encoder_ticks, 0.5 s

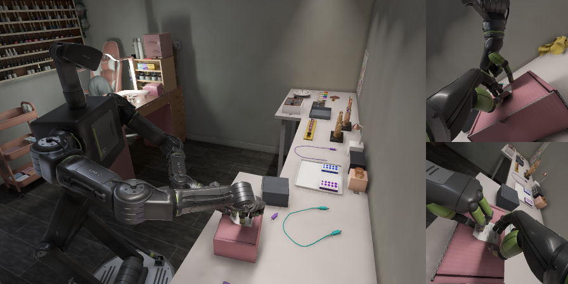R joints 79 28 -90 50 119 -57 -52, 621 -150 109, -8 4 -100, 44 90 0, 32, tips 15 23 124, 23 70 125, 6 70 125, -10 40 67, -21 39 60. L joints 49 3 -80 83 -27 -64 83, 571 -121 108, 63 -13 -77, -75 17 -64, 2, tips 14 -38 123, 24 -55 125, 6 -56 125, -10 -43 56, -22 -42 51. Torso joints 451. Base. Camera 587 -840 774, -9 88 -46, 100 7 -5
2952,2362,1023,2613,3397,1394,1454,32,15,23,124,23,70,125,6,70,125,-10,40,67,-21,39,60,2602,2085,1142,2987,1738,1322,2987,2,14,-38,123,24,-55,125,6,-56,125,-10,-43,56,-22,-42,51,451,0,0,2048

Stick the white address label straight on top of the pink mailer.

2950,2363,1024,2613,3396,1395,1453,32,15,23,124,23,70,125,6,70,125,-10,40,67,-21,39,60,2595,2104,1129,3048,1739,1279,2979,18,15,-27,125,24,-62,125,6,-61,125,-10,-41,62,-21,-40,56,450,0,0,2048
